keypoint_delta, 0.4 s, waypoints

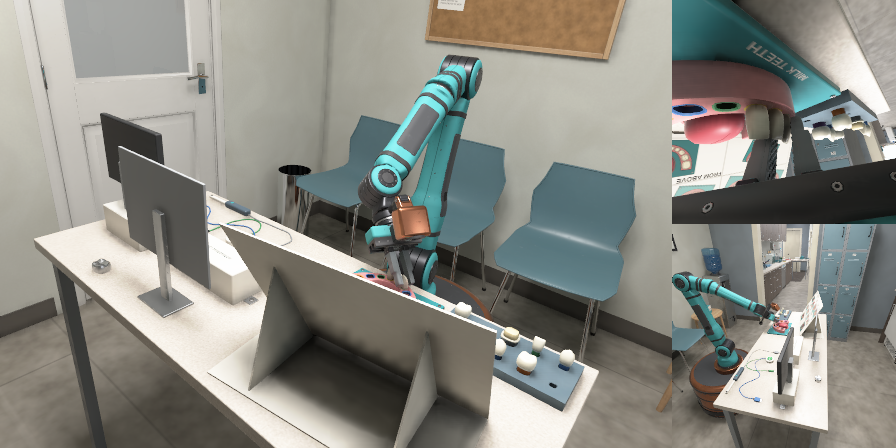R 180 512 845, 24 66 -71, 95 0 32, 15. Base. Camera 569, 3 42 91, 100 -7 0

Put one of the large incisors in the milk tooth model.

R499500500491500497511500504
